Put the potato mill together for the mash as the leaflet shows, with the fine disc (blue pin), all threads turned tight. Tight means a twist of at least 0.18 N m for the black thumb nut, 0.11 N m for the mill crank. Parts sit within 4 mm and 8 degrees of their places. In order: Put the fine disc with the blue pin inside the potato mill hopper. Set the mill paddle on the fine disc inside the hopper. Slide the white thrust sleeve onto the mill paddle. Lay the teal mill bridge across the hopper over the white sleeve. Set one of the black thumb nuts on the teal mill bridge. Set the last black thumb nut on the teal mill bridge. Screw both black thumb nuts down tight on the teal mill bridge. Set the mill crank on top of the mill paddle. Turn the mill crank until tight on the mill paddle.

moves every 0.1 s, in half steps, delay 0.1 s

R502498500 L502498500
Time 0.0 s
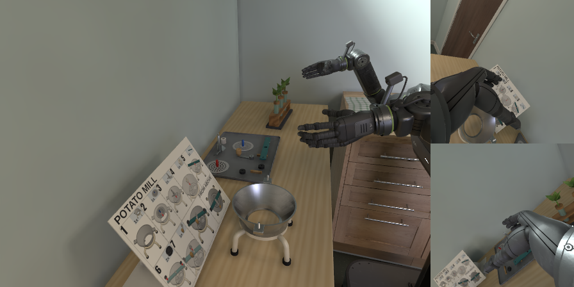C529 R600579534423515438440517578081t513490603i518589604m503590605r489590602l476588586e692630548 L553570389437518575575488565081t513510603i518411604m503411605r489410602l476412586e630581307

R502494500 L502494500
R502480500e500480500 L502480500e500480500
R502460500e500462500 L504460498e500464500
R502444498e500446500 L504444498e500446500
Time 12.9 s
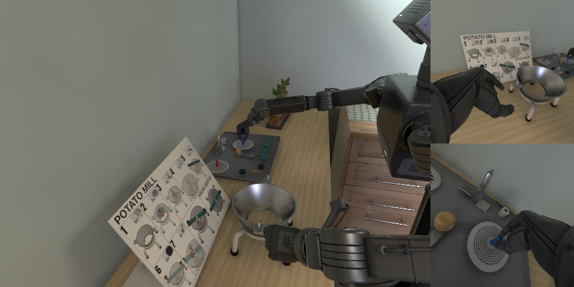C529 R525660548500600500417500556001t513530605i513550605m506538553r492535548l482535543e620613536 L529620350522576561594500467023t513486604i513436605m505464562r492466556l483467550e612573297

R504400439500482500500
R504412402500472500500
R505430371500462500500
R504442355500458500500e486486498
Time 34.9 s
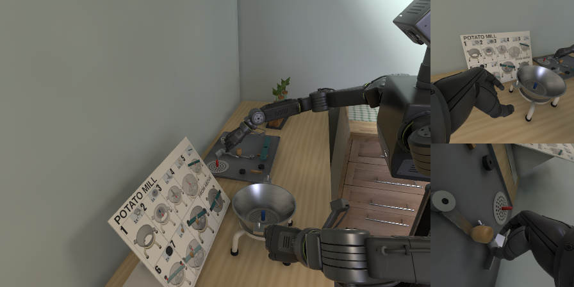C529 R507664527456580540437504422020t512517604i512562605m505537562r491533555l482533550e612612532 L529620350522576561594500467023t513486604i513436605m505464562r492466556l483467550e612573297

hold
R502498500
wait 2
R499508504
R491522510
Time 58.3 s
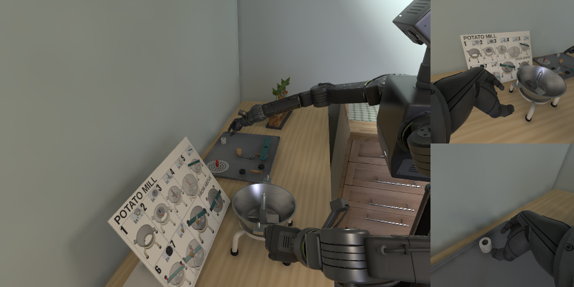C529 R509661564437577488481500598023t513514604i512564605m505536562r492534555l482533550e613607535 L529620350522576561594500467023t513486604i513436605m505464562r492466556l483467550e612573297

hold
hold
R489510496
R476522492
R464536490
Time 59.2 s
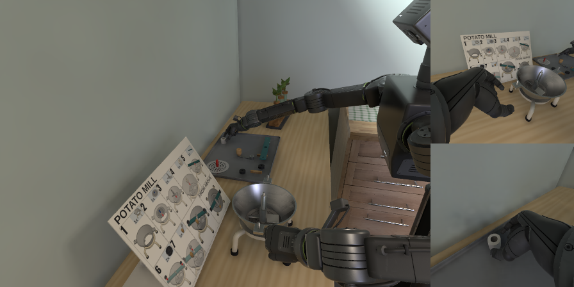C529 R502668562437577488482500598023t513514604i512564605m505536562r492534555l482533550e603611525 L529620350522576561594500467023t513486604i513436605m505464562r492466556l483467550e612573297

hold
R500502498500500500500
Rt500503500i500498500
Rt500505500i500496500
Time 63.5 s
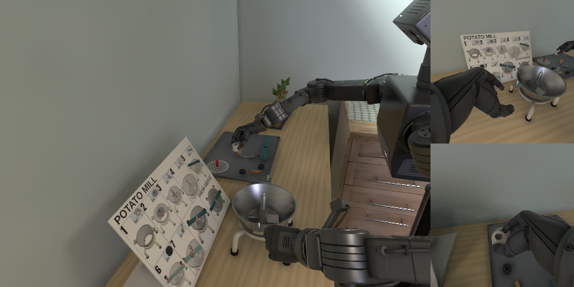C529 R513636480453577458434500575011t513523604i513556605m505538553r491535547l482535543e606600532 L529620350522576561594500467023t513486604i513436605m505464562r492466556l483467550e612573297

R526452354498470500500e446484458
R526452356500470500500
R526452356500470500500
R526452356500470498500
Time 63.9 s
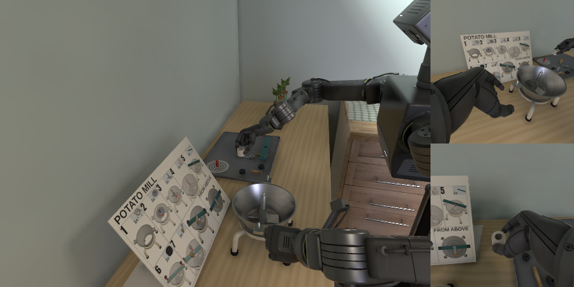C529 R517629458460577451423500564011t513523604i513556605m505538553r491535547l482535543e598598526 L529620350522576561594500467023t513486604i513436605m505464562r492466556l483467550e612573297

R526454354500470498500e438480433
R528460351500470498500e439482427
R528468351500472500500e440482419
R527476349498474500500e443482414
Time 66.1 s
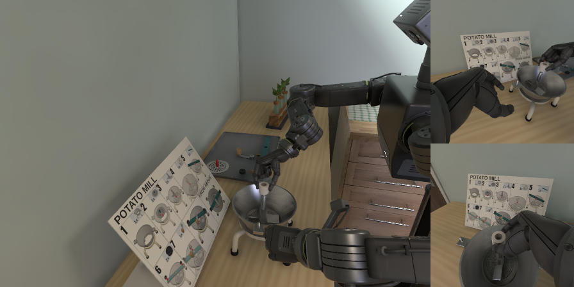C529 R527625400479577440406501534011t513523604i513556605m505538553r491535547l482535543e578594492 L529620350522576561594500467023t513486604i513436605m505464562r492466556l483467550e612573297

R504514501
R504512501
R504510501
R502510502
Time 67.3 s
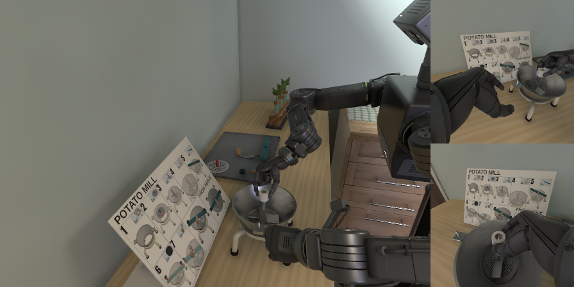C529 R527631400479577440406501534011t513523604i513556605m505538553r491535547l482535543e578598492 L529620350522576561594500467023t513486604i513436605m505464562r492466556l483467550e612573297

R504514499
R504514499
R502514502
R502514502
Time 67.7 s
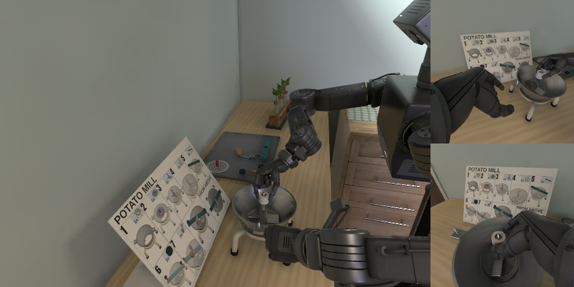C529 R527634400479577440406501534011t513523604i513556605m505538553r491535547l482535543e578599492 L529620350522576561594500467023t513486604i513436605m505464562r492466556l483467550e612573297

R502514502
R502514502
R504514501
R504514501
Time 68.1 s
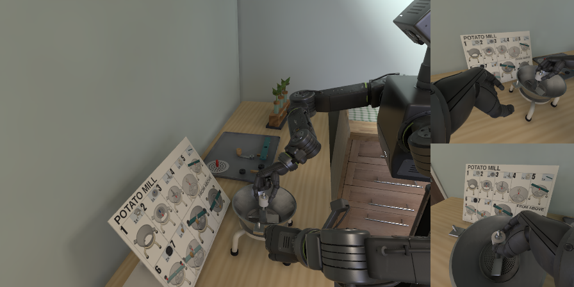C529 R527636400479577440406501534011t513523604i513556605m505538553r491535547l482535543e579600492 L529620350522576561594500467023t513486604i513436605m505464562r492466556l483467550e612573297

R504514501
R502514502
R502512500
R502512500
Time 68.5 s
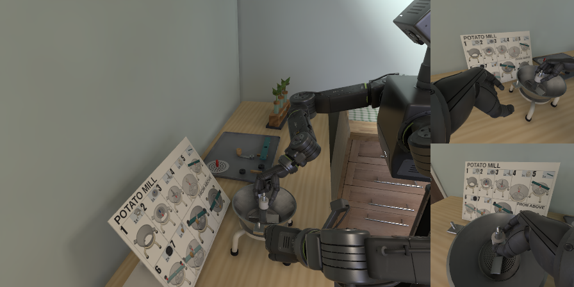C529 R527638400479577440406501534011t513523604i513556605m505538553r491535547l482535543e579602492 L529620350522576561594500467023t513486604i513436605m505464562r492466556l483467550e612573297

R504510499
hold
hold
hold
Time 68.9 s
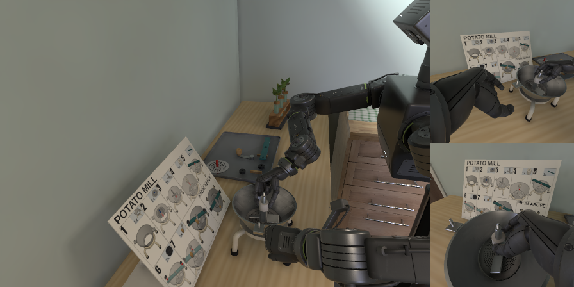C529 R527640400479577440406501534011t513523604i513557605m505538553r491535547l482535543e579603492 L529620350522576561594500467023t513486604i513436605m505464562r492466556l483467550e612573297

hold
Rt501511497i501489497
Rt500504499i500496499
R502500502t500499500i500501500
Rt500499500i500501500
Rt500498500i500501500
Rt500498500i500502500
Rt500493500i500506500m500500501r500500501l500499501
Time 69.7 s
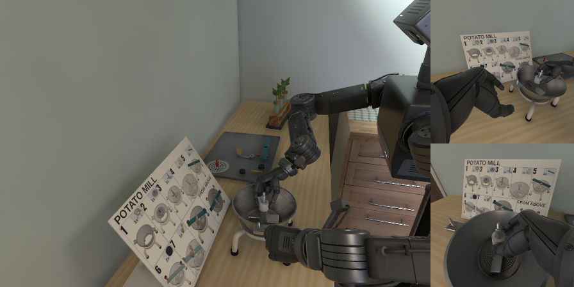C529 R527640400479577440406501534014t513521604i513559605m505538553r491535547l482535543e579603492 L529620350522576561594500467023t513486604i513436605m505464562r492466556l483467550e612573297

Rm500499505r500498503l500500502
Rm500499506r500499505l500499503
Rt499498500i500501500m500499506r500499503l501498505
Rt499499500m500500504
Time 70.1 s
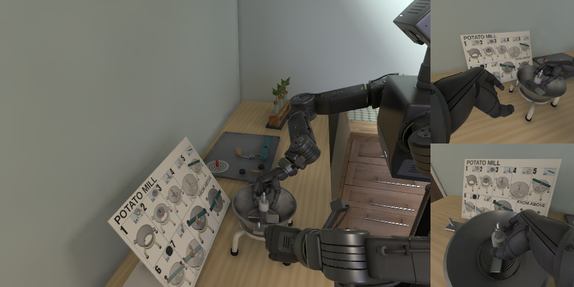C529 R527640400479577440406501534023t513515604i513565605m505536558r491534551l481534546e579603492 L529620350522576561594500467023t513486604i513436605m505464562r492466556l483467550e612573297

Rm500500503r500500502l500500502
R502494500l500500501
R502476502l500500501
R503450504r500500502e492464499
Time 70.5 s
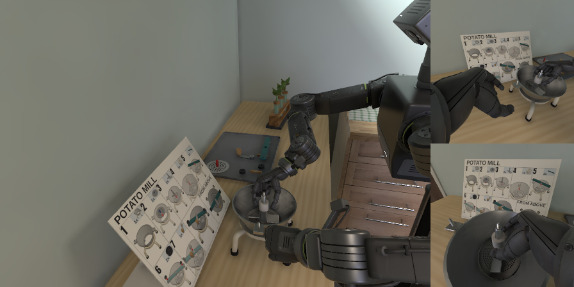C529 R527639400479577440406501534023t513514604i513565605m505536562r491534553l482533549e579602492 L529620350522576561594500467023t513486604i513436605m505464562r492466556l483467550e612573297

R505424519502500500500
R511412541504500499500l501500501
R518438582508498499500
R524474618512498498500e535468600
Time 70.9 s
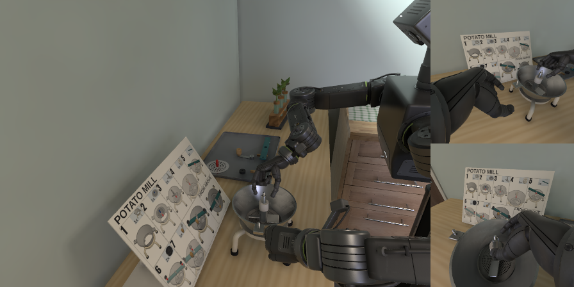C529 R528628405479578441406500534023t513514604i513565605m505536562r491534555l482533550e579595497 L529620350522576561594500467023t513486604i513436605m505464562r492466556l483467550e612573297

R529508645513498496500e553480619
R531524659513498496500e568486628
R532532663513496496500e580492624
R532534665513496496500e592492622
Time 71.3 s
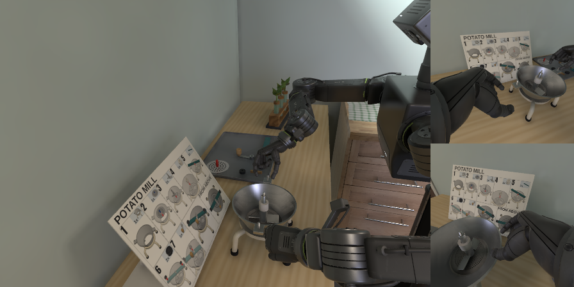C529 R532630428481582446406499533023t513514604i513565605m505536562r491534555l482533550e588592515 L529620350522576561594500467023t513486604i513436605m505464562r492466556l483467550e612573297

R532534665513498496500e598492611
R532536665515498493500e605492604
R532536665515498493500e612488597
R532536665515498493500e614488584
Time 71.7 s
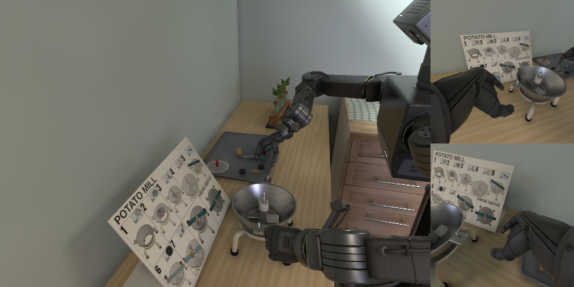C529 R536636453483586452405499532023t513514604i513565605m505536562r491534555l482533550e604591532 L529620350522576561594500467023t513486604i513436605m505464562r492466556l483467550e612573297

R532534665513498496500e616484574
R532534663513498496500
R532534663513498496500
R534534663515498495500
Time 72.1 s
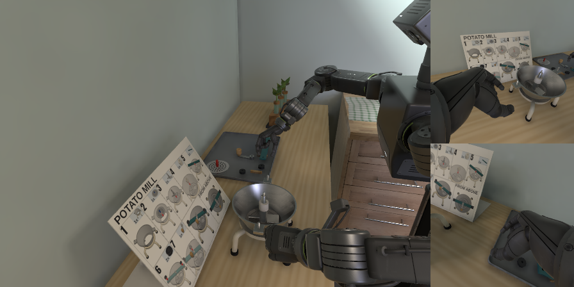C529 R541641478486590458405499531023t513514604i513565605m505536562r491534555l482533550e622589543 L529620350522576561594500467023t513486604i513436605m505464562r492466556l483467550e612573297

R532534663515498495500
R532534663515498495500e594484527
R532534663513498496500
R532532663513498496500
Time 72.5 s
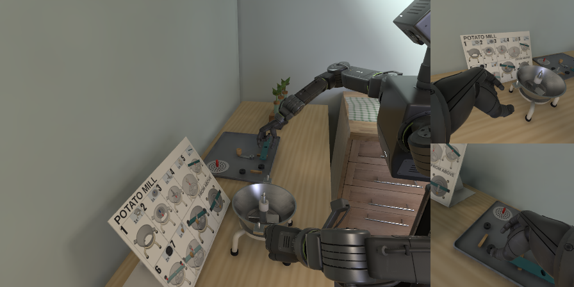C529 R545647503489593465404499529023t513514604i513565605m505536562r491534555l482533550e637587547 L529620350522576561594500467023t513486604i513436605m505464562r492466556l483467550e612573297

R532532663513498496500
R531534661513498496500
R531538657514498498500
R528544643514498498500
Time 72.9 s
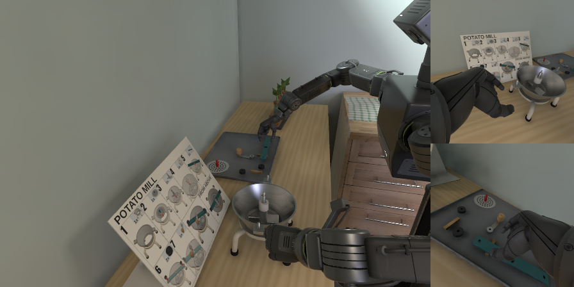C529 R550652527491595471404500528023t513514604i513565605m505536562r491534555l482533550e646587549 L529620350522576561594500467023t513486604i513436605m505464562r492466556l483467550e612573297

R519546600
R511546555
R505534519504500499500
hold
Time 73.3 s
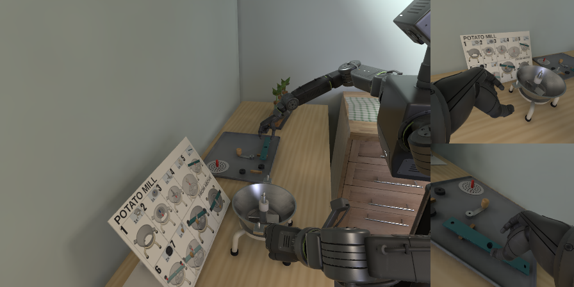C529 R552659540492596474404499527023t513514604i513565605m505536562r491534555l482533550e647589549 L529620350522577561594500467023t513486604i513436605m505464562r492466556l483467550e612573297

hold
hold
hold
R499516494e490496500
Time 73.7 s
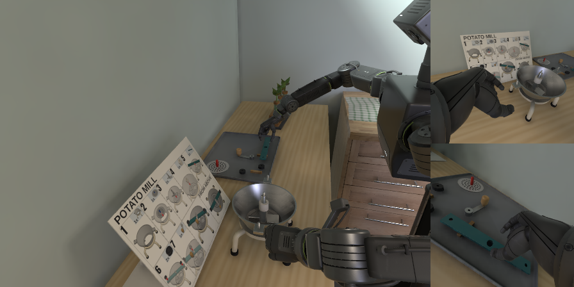C529 R552660540492597475404499527023t513514604i513565605m505536562r491534555l482533550e647589549 L529620350522576561594500467023t513486604i513436605m505464562r492466556l483467550e612573297

R496530490
R496544487502500502500
R496546487
R498542488
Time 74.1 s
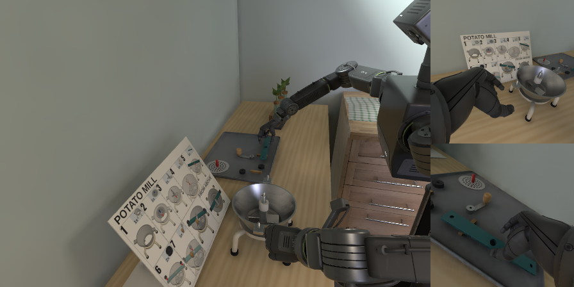C529 R551666538492597476404499527023t513514604i513565605m505536562r491534555l482533550e644590548 L529620350522576561594500467023t513486604i513436605m505464562r492466556l483467550e612573297

R501532492500500500500
R501520496
hold
hold
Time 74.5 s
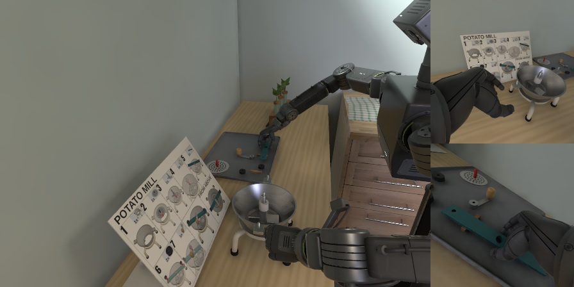C529 R551670537492597475404499527023t513514604i513565605m505536562r491534555l482533550e642592548 L529620350522577561594500467023t513486604i513436605m505464562r492466556l483467550e612573297

Rt500503500i500497500
Rt500505500i500495500
Rt500505500i500495500
Rt500504500i500495500
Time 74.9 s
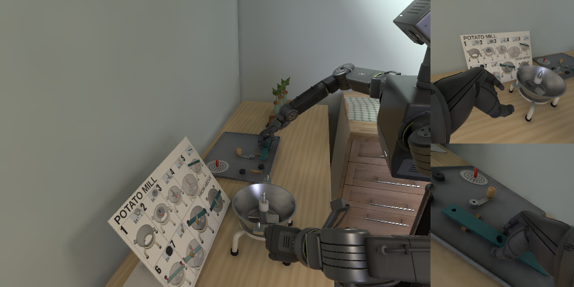C529 R551670537492597476404499527017t513518604i513560605m505536562r491534555l482533550e642592548 L529620350522576561594500467023t513486604i513436605m505464562r492466556l483467550e612573297

Rt500504500i500495500
Rt500504500i500495500
Rt500501500i500499500
Rt501507498i501492498m500500499l500500499
Rt501514496i502486496m500500497r500500497l500500498
Rt501518495i502482494
Rm500500497l501500498
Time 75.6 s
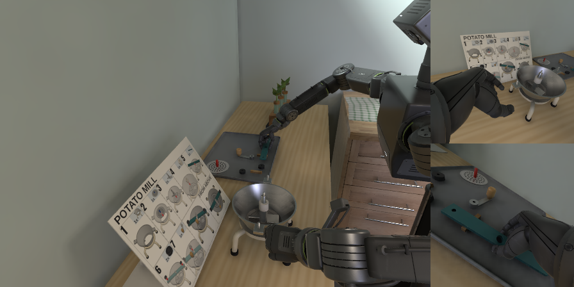C529 R551670537492597476404499527013t513522604i513557605m505536560r491534553l482533549e642592548 L529620350522576561594500467023t513486604i513436605m505464562r492466556l483467550e612573297

Ri503482494m500500497r500500498l501500498
Rt502518495r500500498
Rm500500497r500500498l500500498
hold
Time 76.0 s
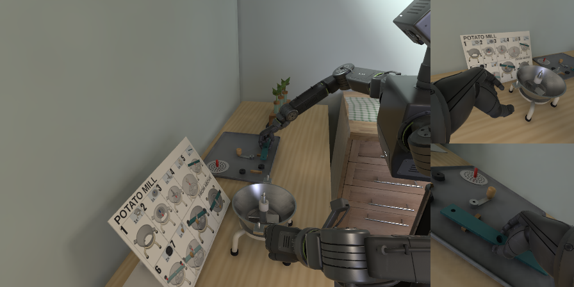C529 R551670537492597476404499527012t513522604i514557605m505536556r491534550l482533546e642592548 L529620350522577561594500467023t513486604i513436605m505464562r492466556l483467550e612573297

Rm500500498r500501498l500500498
hold
Rm500501498r500501498l500501498
hold
R502494500
R502476498
R500454490r500501499l500501499
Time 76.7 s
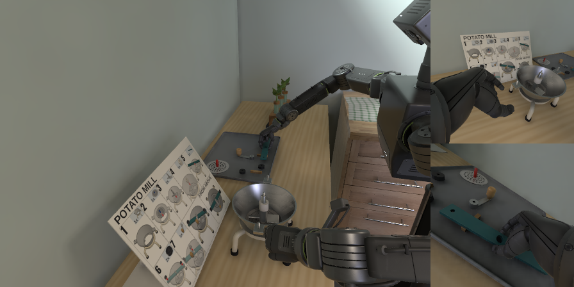C529 R551670537492597476404499527013t512522604i514557605m505537553r492535548l482534543e643592548 L529620350522577561594500467023t513486604i513436605m505464562r492466556l483467550e612573297

R493434461
R489424425
R481424390502500500500
R478426370e467482497
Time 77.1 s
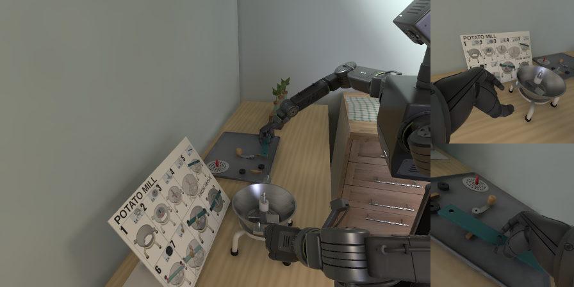C529 R550661531492597476404499527013t512522604i514557605m505537553r492536547l481535543e644589548 L529620350522577561594500467023t513486604i513436605m505464562r492466556l483467550e612573297

R477430362t503518495
R476432360502502500500
R478434358
R478434358
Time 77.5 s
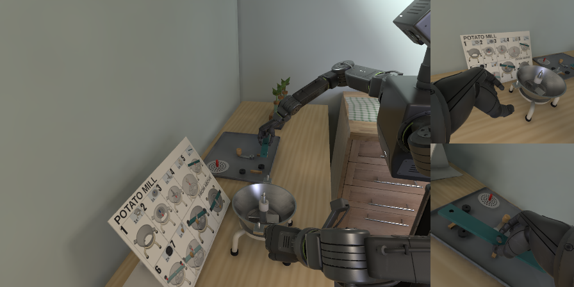C529 R546651510493597477404499528013t513522604i514557605m505537553r492536547l481535543e635587547 L529620350522576561594500467023t513486604i513436605m505464562r492466556l483467550e612573297

R478434356e404482472
R478434358502500500500e399474464
R480434355e388470452
R480434357502500498500e387466442
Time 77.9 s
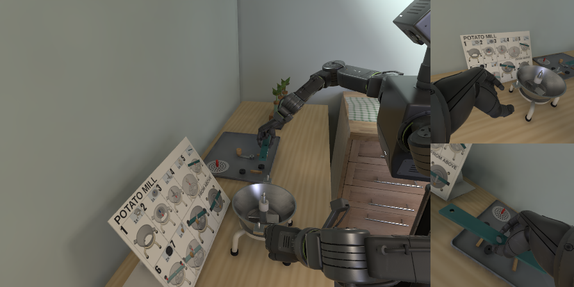C529 R542641488493597478404499529013t513522604i514557605m505537553r492536547l481535543e620584542 L529620350522577561594500467023t513486604i513436605m505464562r492466556l483467550e612573297

R480434357e385468430
R478436358e387460420
R478438356e391438407
R477444354500500500500t504518494e396416390
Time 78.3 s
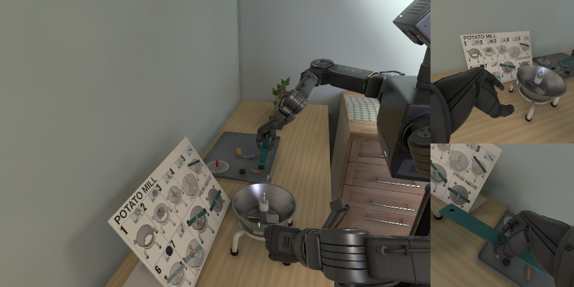C529 R538631467494597479404500529013t513522604i514557605m505537553r492536547l481535543e603578531 L529620350522577561594500467023t513486604i513436605m505464562r492466556l483467550e612573297

R479454351502500500500e404406374
R479464349e412418361
R478474347e421444359
R478484347t501517495e429468354
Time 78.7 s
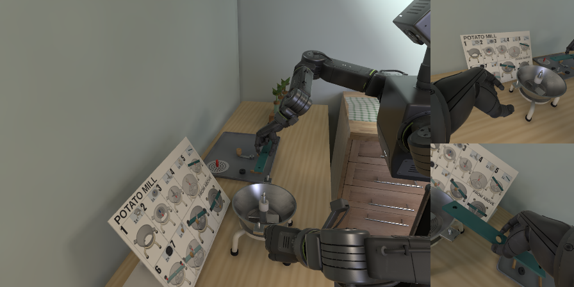C529 R534625444494598480404501529012t515522604i514557605m505537553r492536547l481535543e589565512 L529620350522576561594500467023t513486604i513436605m505464562r492466556l483467550e612573297

R478490347500500500500e440476352
R476494346e445506353
R476496346e451530354
R479500349
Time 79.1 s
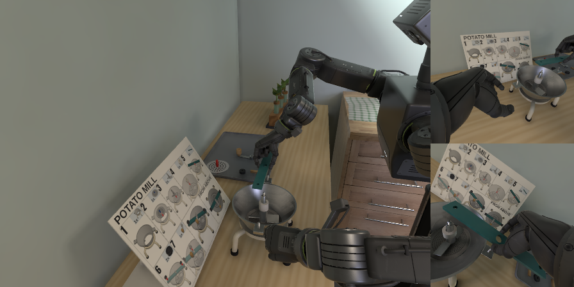C529 R530623420495598480404501529013t515522604i514557605m505537553r492536547l481535543e580564490 L529620350522577561594500467023t513486604i513436605m505464562r492466556l483467550e612573297

R484506379
R489512413500500502500
R494510450t500518495
R498506478
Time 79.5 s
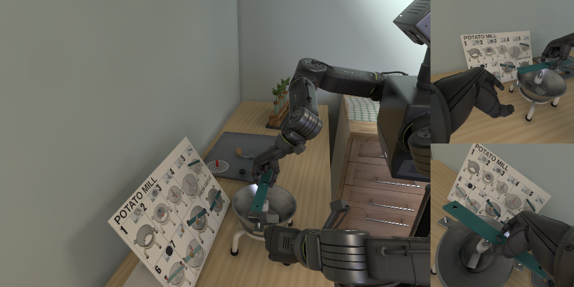C529 R527624401495598481404501529013t515522604i514557605m505537553r492536547l481535543e576569474 L529620350522576561594500467023t513486604i513436605m505464562r492466556l483467550e612573297

hold
hold
hold
hold
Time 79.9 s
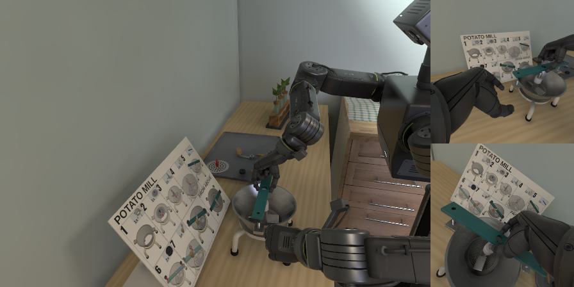C529 R527625400494598481404500529013t514522604i514557605m505537553r492536547l481535543e576569473 L529620350522576561594500467023t513486604i513436605m505464562r492466556l483467550e612573297

R502500502
R503504504504496499500
R501508506504494499500
R503512506
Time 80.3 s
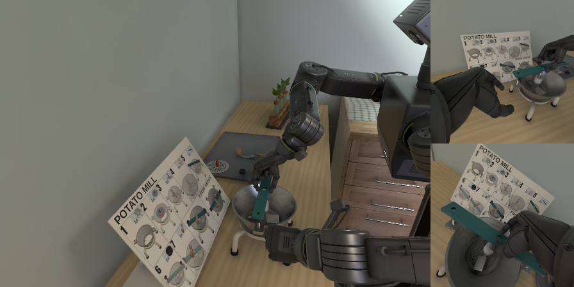C529 R527626400495598482404500528013t514522604i514557605m505537553r492536547l481535543e576570473 L529620350522576561594500467023t513486604i513436605m505464562r492466556l483467550e612573297

R503514504e496520501
R502514502e494530499
R502514502e494532499
R502512502e495524497
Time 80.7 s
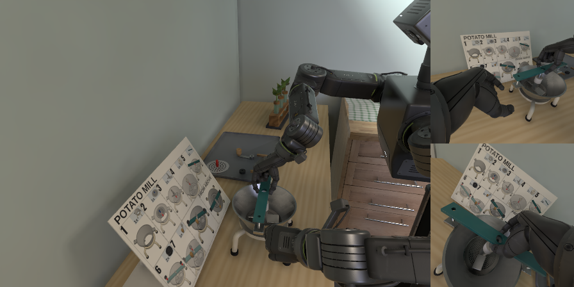C529 R527628400495598482404500526013t514522604i514557605m505537553r492536547l481535543e575573474 L529620350522576561594500467023t513486604i513436605m505464562r492466556l483467550e612573297

R502512502e497516494
R504510501500500500500
R504508501
R504506501
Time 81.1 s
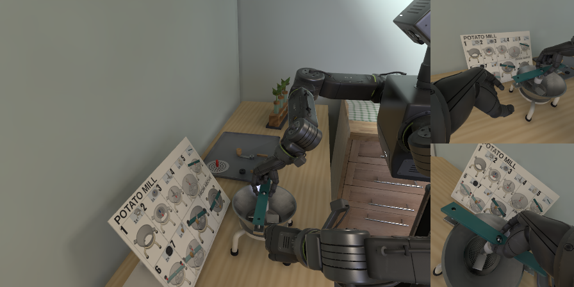C529 R527630400495598483404500527013t514522604i514557605m505537553r492536547l481535543e575575474 L529620350522576561594500467023t513486604i513436605m505464562r492466556l483467550e612573297

R502504502
R502504502
R502506502
R504510501
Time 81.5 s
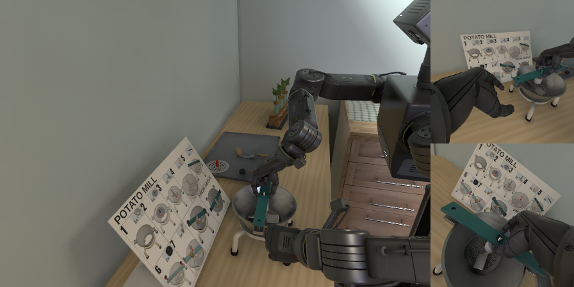C529 R527631400496598483404500526013t514522604i514557605m505537553r492536547l481535543e575575474 L529620350522576561594500467023t513486604i513436605m505464562r492466556l483467550e612573297

R504512501
R504512501
R502514502e498524498
R502514502e498528500
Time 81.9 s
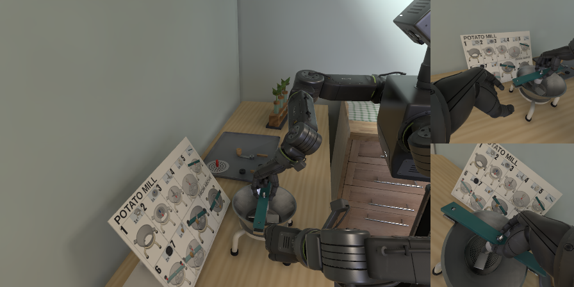C529 R527633400496598483404500526013t514522604i514557605m505537553r492536547l481535543e575577473 L529620350522576561594500467023t513486604i513436605m505464562r492466556l483467550e612573297

R502512502e498530502
R502510502
R502508502
hold
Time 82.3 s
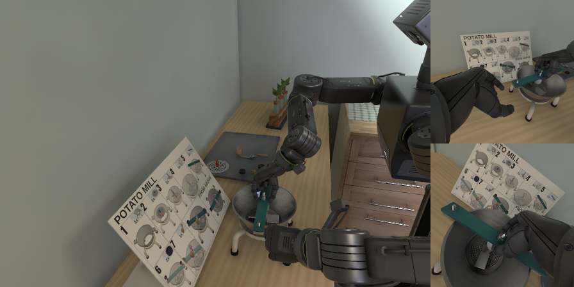C529 R527635400496598483404500526013t514522604i514557605m505537553r492536547l481535543e575581474 L529620350522576561594500467023t513486604i513436605m505464562r492466556l483467550e612573297

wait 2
R504502501t500509498i500491498
Rt499500500i500499500
Rt500499500i500501500
Rt500498500i500501500
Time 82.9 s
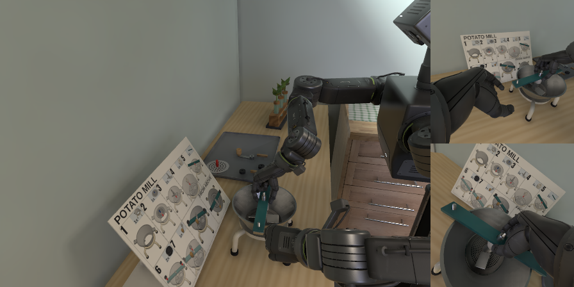C529 R527636400495598483404500526015t514520605i514559606m505537553r492536547l481535543e575581474 L529620350522576561594500467023t513486604i513436605m505464562r492466556l483467550e612573297

Rt500498500i500501500
R502498502t500497500i500502500
Rt500495500i500506500m500499503r500500502l500499503
Rt499496500m500500505r500499503
Rt499497500i499502500m500500505r500498506l501498505
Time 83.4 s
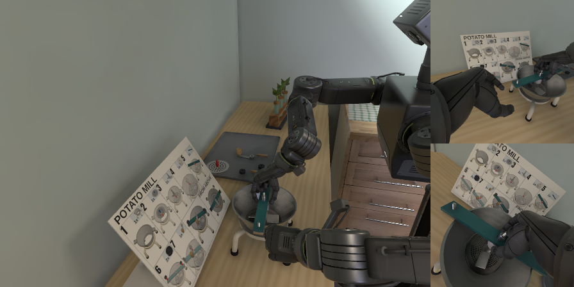C529 R527636400496598483404500526021t514516605i514563606m505537555r492536548l481534544e575581474 L529620350522576561594500467023t513486604i513436605m505464562r492466556l483467550e612573297

Rm500500505l500500503
Rm500500504r500500503l500500502
Rm500500503r500500502l500500501
R502486502m500500502r500500502l500500501
